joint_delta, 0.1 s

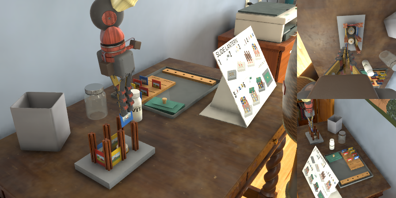R joints -26 47 25 63 -6 51 -37, 660 289 194, -5 -12 -99, 93 -38 -1, 2. Torso joints 399. Base. Camera 350 1041 629, 27 -85 -45, -96 -28 -3

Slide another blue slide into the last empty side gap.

R499504500498500499501498 B500500500
